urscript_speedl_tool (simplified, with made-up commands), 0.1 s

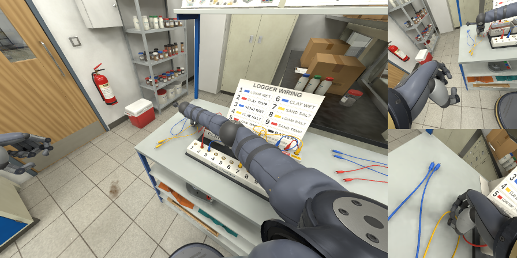R 14 569 662, 0 100 0, 67 0 74, 0, tips 17 39 107, 19 51 108, 6 45 63, -10 43 56, -22 42 51. L -446 326 218, 34 94 -4, -14 1 -99, 14, tips 17 -27 107, 17 -68 108, 6 -43 74, -10 -41 66, -21 -39 60. Base. Head -22 42. Camera 569, 0 67 74, 100 0 0

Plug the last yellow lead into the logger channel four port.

right: speedl(in_tool([0.000, 0.000, 0.000, 0.00, 0.00, 0.00]), a=5)
right: rq_move(240)
right: set_thumb([-0.009, -0.111, 0.030])
right: set_index([-0.019, 0.111, 0.020])
right: set_middle([0.000, -0.020, 0.043])
right: set_ring([0.000, 0.000, 0.024])
right: set_little([-0.001, 0.000, 0.022])
left: speedl(in_tool([0.000, 0.000, 0.000, 0.00, 0.00, 0.00]), a=5)
left: rq_move(218)
left: set_thumb([0.000, 0.000, 0.000])
left: set_index([0.000, 0.000, 0.000])
left: set_middle([0.000, 0.000, 0.000])
left: set_ring([0.000, 0.000, 0.000])
left: set_little([0.000, 0.000, 0.000])
set_base([0.000, 0.000, 0.00])
set_head([0.00, 0.00])
